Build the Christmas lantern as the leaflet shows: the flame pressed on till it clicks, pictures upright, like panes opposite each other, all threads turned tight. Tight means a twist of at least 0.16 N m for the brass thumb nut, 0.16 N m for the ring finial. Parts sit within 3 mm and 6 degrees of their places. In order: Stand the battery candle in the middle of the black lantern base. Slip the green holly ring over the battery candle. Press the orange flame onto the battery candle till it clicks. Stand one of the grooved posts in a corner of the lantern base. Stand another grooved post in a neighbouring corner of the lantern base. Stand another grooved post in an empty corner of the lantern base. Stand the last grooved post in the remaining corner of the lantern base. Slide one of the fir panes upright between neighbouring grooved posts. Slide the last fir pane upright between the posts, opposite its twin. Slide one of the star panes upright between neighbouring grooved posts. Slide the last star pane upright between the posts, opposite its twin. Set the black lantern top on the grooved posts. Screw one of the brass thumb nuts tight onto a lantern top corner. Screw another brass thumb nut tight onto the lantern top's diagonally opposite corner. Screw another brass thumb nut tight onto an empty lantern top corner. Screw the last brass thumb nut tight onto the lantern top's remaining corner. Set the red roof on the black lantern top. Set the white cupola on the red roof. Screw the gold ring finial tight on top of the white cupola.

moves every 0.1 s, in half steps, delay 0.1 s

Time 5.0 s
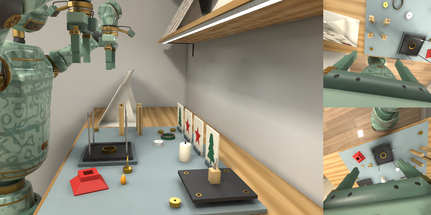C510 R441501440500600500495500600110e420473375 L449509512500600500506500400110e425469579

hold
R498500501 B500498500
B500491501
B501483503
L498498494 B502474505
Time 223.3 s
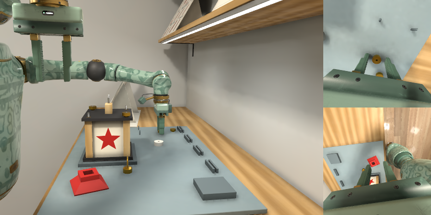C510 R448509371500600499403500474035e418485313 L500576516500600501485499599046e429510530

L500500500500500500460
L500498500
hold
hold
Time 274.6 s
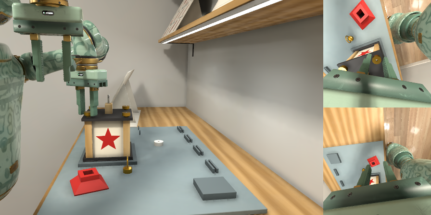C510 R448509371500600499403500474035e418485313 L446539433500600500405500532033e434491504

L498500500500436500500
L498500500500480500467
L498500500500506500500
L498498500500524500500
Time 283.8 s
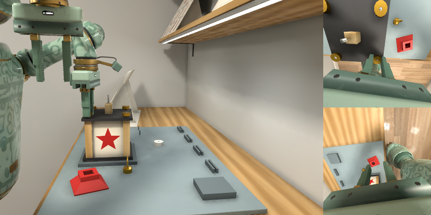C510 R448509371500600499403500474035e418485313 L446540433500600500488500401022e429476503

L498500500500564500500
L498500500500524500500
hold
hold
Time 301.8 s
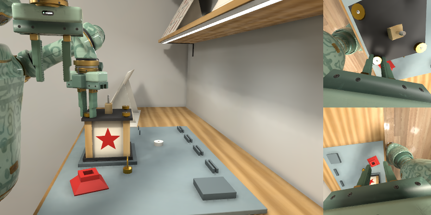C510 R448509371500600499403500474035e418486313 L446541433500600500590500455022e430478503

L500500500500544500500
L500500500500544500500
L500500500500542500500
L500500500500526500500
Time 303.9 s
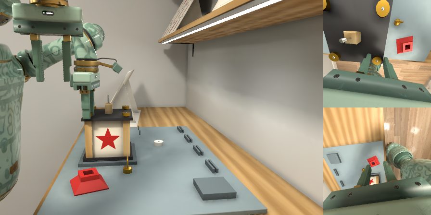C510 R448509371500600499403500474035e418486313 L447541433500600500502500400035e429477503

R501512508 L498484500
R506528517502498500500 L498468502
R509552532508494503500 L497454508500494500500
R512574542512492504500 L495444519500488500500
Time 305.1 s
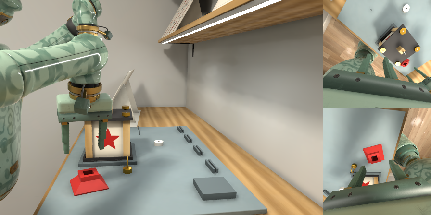C510 R453553395489597519410498456067e430509318 L438513470500600499568500426035e410465533

R503548521502500498500 L467480625502430502500
R502530512502500498500 L467484625502432502500
R501514504 L468486621502438500500
L469490615502448500500
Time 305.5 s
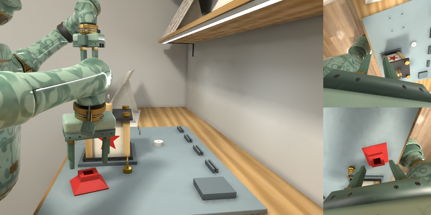C510 R454562399489597521410499456067e432513320 L431509497500600499595500469035e392468552

L474496597502460502500
L480502578502472502500
L488506553504484501500e473526520
L493506531504490501500e488522514
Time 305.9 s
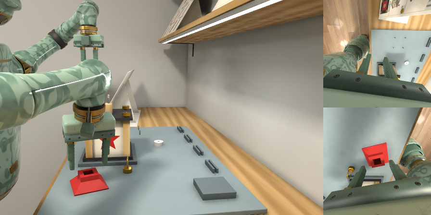C510 R454563399489597522410500456067e432514320 L426508516500600499600500495035e377476563

L496504516
hold
hold
L500500500500500500500
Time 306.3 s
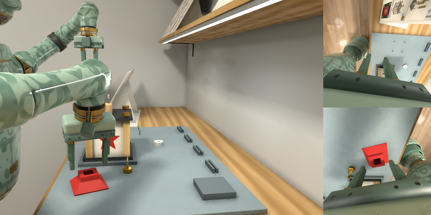C510 R454563399489597522410500456067e432514320 L426509519500600500600500498035e375478565

hold
R498506502 L498498500
R496514501
R496524499
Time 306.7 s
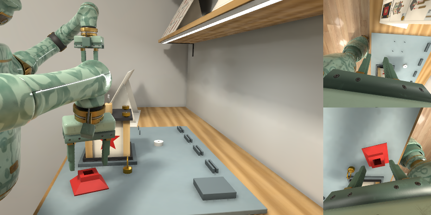C510 R454564399489597522410500456067e432514320 L426509519499600500600501498035e375478565

R498528500
R500522500
R500514500 L500500500
hold
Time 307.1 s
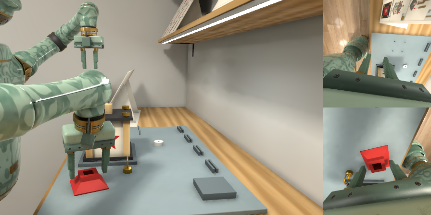C510 R454569399489597522410500456067e432516320 L426509519499600500600501498035e375478565

hold
R498500500500500500460
R498500500500500500460
R500500500500500500460
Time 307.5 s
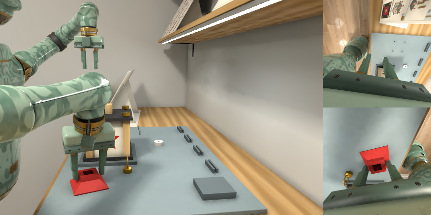C510 R453569399489597522410500456043e432517320 L426509519499600500600501498035e375478565

R500498500500500500490
R500498500500500500490
R498498500500500500490
hold
hold
R500500500
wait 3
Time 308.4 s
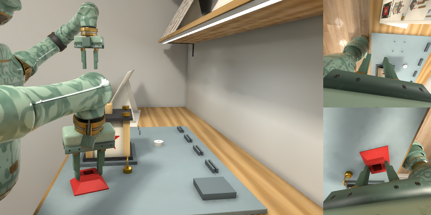C510 R453569399489597522410500456043e432517320 L426509519499600500600501498035e375478565

R500484500
R498466502
R497440508500506500500
R495418518500512500500
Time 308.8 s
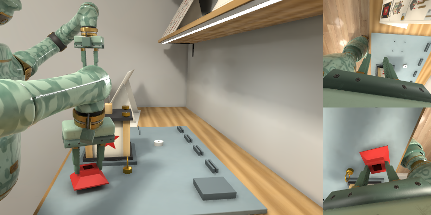C510 R453564399489597522410500456043e432515320 L426509519499600500600501498035e375478565

R494404525500516502500
R493402531500518502500
R496404540502522500500
R497406548502522500500e528450541
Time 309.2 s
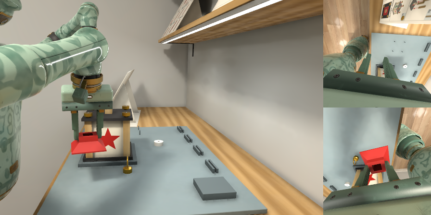C510 R453544405492597523405499469043e436508324 L426509519499600500600501498035e375478565

R498412556500520500500
R499416563500518500500
R502424571500514500500
R503432577500508500500
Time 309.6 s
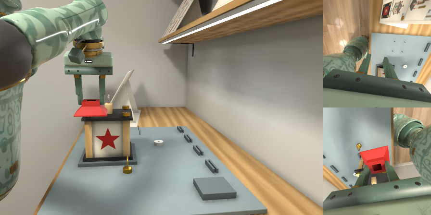C510 R453525418495597523401499483043e443497335 L426509519499600500600501498035e375478564

R504442585
R507458590
R509484586
R511512576
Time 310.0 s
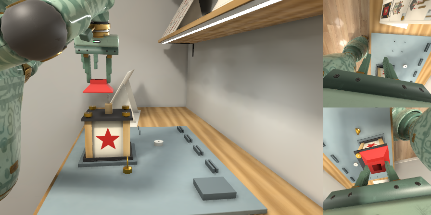C510 R454514436495597523401499485043e449487354 L426509519499600500600501498035e375478564

R513536561
R512548542
R508540525
R506528513
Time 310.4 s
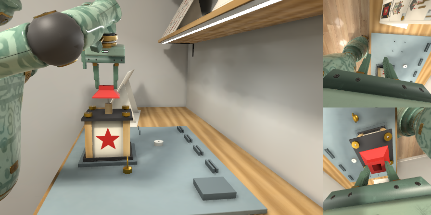C510 R456522448495597523401499485043e452489366 L426509519499600500600501498035e375478564

hold
R500504500
hold
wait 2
R498502500
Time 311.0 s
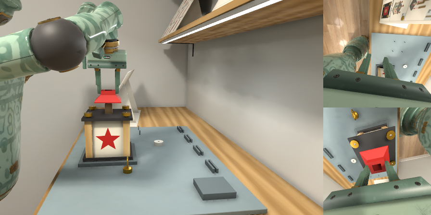C510 R457524450495597524401499485043e453492367 L426509519499600500600501498035e375478565

R500506498
R500508498
R500508500
R498510500
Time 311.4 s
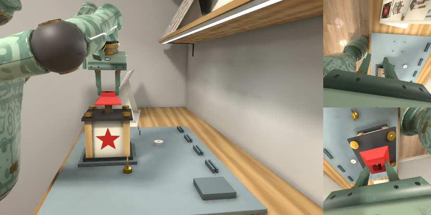C510 R457526449495597524401499485043e453493367 L426509519499600500600501498035e375478565

R498510500500500498500
R500510500
R500508500
R498508500
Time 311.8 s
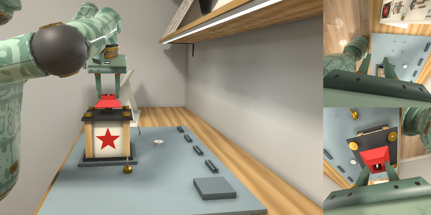C510 R457528449496597524401500485043e453494367 L426509519499600500600501498035e375478565

R498510500
R498510498
R498508498
R500508500
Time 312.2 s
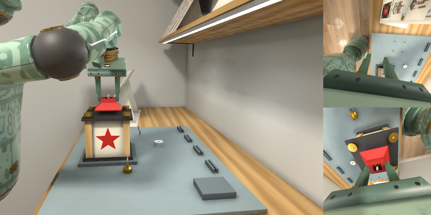C510 R457531449496597524401500485043e453496366 L426509519499600500600501498035e375478565

R500510500
R500510500
R498508500
R498508500
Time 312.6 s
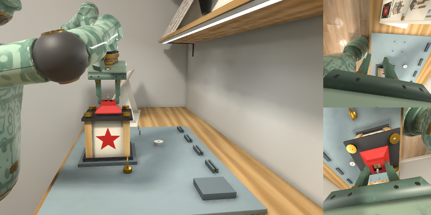C510 R457533449496597524401500485043e453497366 L426509519499600500600501498035e375478565

R500510500
R500508500
hold
R500498500
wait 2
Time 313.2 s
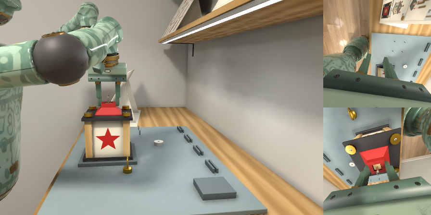C510 R457534449496597524401499485043e454498366 L426509519499600500600501498035e375478565

hold
hold
hold
R498500500500500500512
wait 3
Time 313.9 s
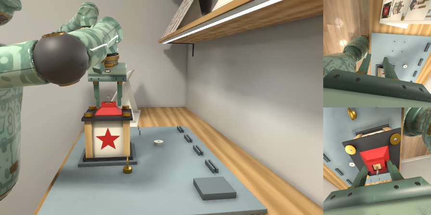C510 R457534449496597524401499485055e454498366 L426509519499600500600501498035e375478565

R498486498 L509506493
R498470498 L522516485
R499458492 L544528476
R499452480496500499500 L562540467
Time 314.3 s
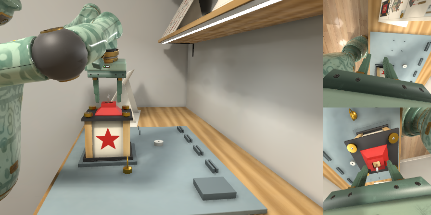C510 R457530449496597524401500485055e453496366 L429511517499600500600501498035e377478564

R493446452490500499500 L571550460
R488442428486500498500 L573554456
R485446409484500498500 L573554456498498498500
R485454399482500497500 L575556455496498497500
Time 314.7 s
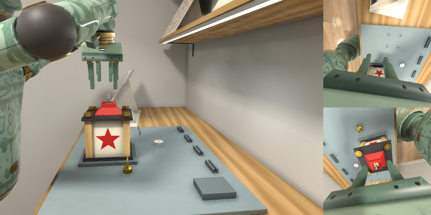C510 R456518437498599516401500485055e450487361 L445523509499600500600501498035e391479559

R483464394480498499500 L575556455494496499500
R485468395480498499500 L575556455492494499522
R486474393484500498500 L575556455490494497500
R484478392490500499500 L575556455490492497500
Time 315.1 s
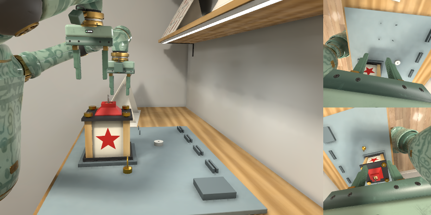C510 R453511415500600503401500485055e442478347 L461535499499600496600502502057e407483551

R484484392494500501500 L573558454488492498500
R486488393 L575558455488492496500
R487492395 L573558456488492496500
R487496395 L573560454490492497500
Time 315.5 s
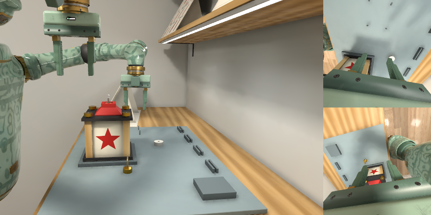C510 R450508392500600500401500485055e431477329 L477548489500599488600501508057e419491542

R487502407 L571562456490492497500
R491508426 L567560459490492497500
R493508450 L558556466492494497500
R496506469 L546548474496496497500
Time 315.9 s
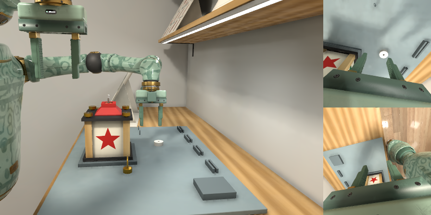C510 R448508374500600500401500485055e418482315 L492561480501598481599501513057e429501530

R498502486 L531532482
R499500496 L518518490498498498500
L508508497
hold
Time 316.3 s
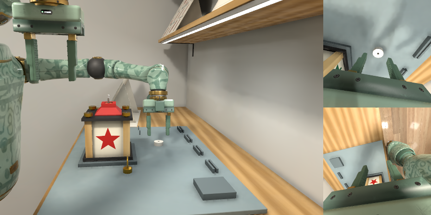C510 R448509371500600499401500485055e416483313 L498568477502598480599501515057e433507522

L500500500
hold
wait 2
L500506500
L500516500
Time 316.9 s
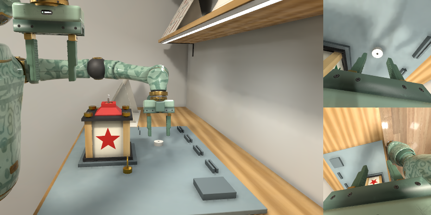C510 R448509371500600499401499485055e416483313 L498568477503598480599501515057e433507521

L498526500
L498530500
L500524500
L500516500
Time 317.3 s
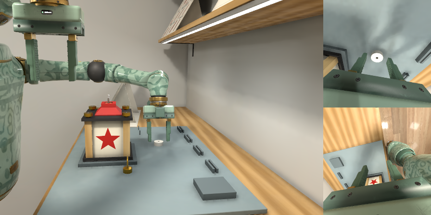C510 R448509371500600499401499485055e416483313 L498574477502598480599501515057e433510521

hold
L498500500
L498498500500500498460
L500498500500500498460
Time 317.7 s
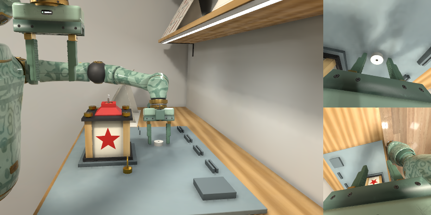C510 R448509371500600499401499485055e416483313 L498575477503598480599500515057e433511521

L500498500500500500460
L498500500500500500490
L498500500500500500490
L498498500500500500490
hold
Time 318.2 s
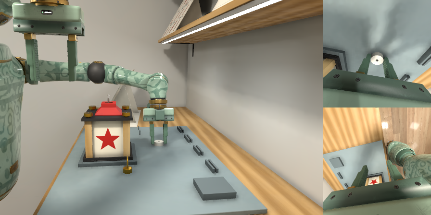C510 R448509371500600499401499485055e416483313 L498575477503598480599500515035e433511521

hold
L500500502
hold
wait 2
L498484500
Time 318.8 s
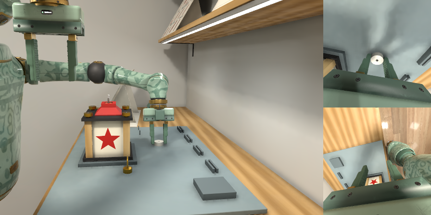C510 R448509371500600499401499485055e416483313 L498575477503598480599500515035e433511521

L496466497
L489440494
L481420489
L474406486
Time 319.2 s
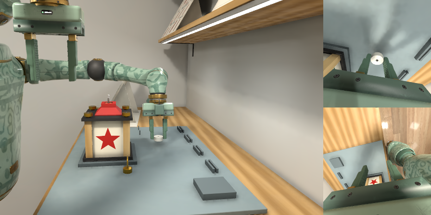C510 R448509371500600499401499485055e416483313 L497568476503598480599500515035e432507523

L468402483
L460402480
L455406477
L448412472
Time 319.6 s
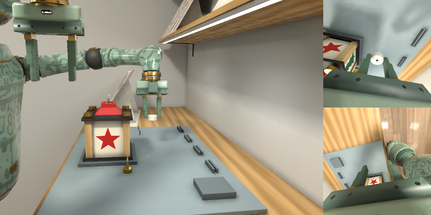C510 R448509371500600499401499485055e416483313 L491548472504598480599499515035e430495526

L440416467
L435424462
L430432455
L427446447
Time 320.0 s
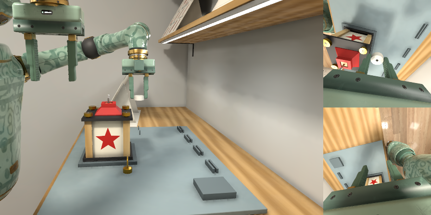C510 R448509371500600499401499485055e416483313 L479530466504598480599499515035e426485527

L426460443
L434482444
L445498451
L461508466
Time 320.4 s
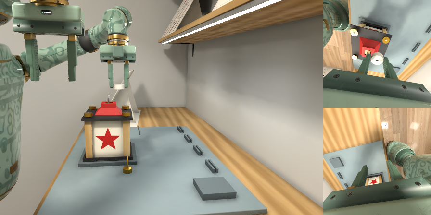C510 R448509371500600499401499485055e416483313 L465521455504598480599499515035e424479526

L477508480
L489504490
hold
hold
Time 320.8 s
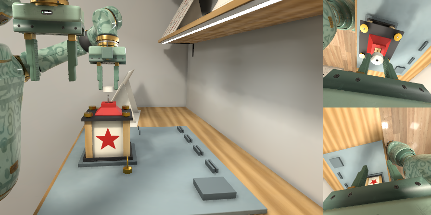C510 R448509371500600499401499485055e416483313 L458523449503598480599500515035e425480524

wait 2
L500502500
L498508498
L498510498
L500510500
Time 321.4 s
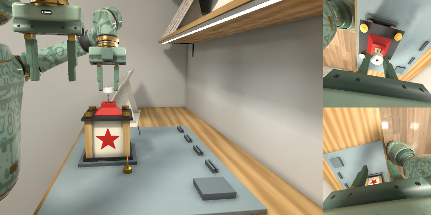C510 R448509371500600499401500485055e416483313 L458523449503598480599500515035e425480524

L500510500
L498510500
L498508500
L500508500
